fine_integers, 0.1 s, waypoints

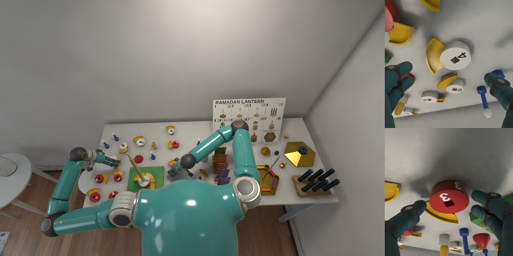R 343 63 28, 29 31 -90, -73 68 0, 63, tips 0 -40 145, 12 39 146, -12 40 147. L 406 446 67, 35 -24 -91, 57 82 0, 101, tips 0 60 145, 12 -58 147, -12 -58 147. Base. Camera -141 -16 1112, 57 -2 -82, -6 -100 -1
34252,6328,2833,-10925,24974,2461,6279,0,-4046,14529,1152,3920,14636,-1151,3966,14657,40570,44600,6717,8060,25970,-1797,10071,0,5951,14534,1151,-5830,14657,-1152,-5831,14657,0,0,0

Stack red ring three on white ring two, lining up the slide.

34266,6345,2280,-10927,24970,2473,5132,0,-3396,14529,1151,3280,14637,-1152,3321,14658,40574,44604,6726,8104,25979,-1853,10078,0,5947,14502,1152,-5860,14653,-1152,-5860,14653,-61,24,2
